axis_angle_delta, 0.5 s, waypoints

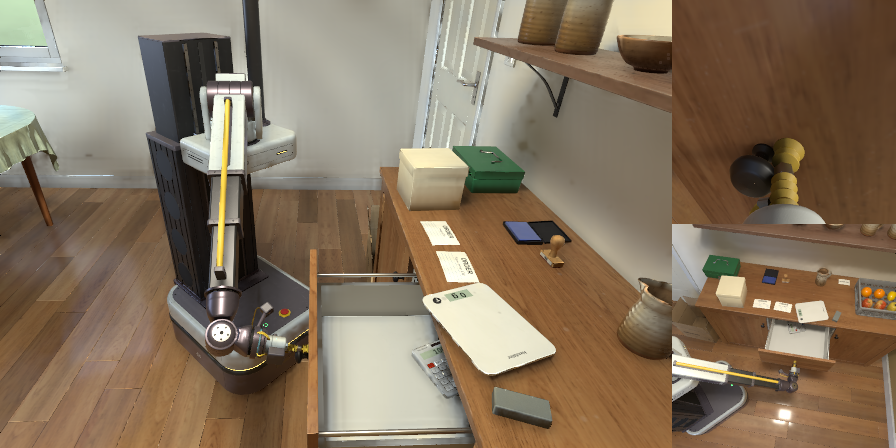R 695 -294 102, 69 69 -21, 15 15 98, 0. Camera 1162 -746 806, -57 65 -50, 74 67 3

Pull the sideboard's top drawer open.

position: -5.2 -5.1 -0.7; rotation: 0.74 -0.42 -0.53 0.5
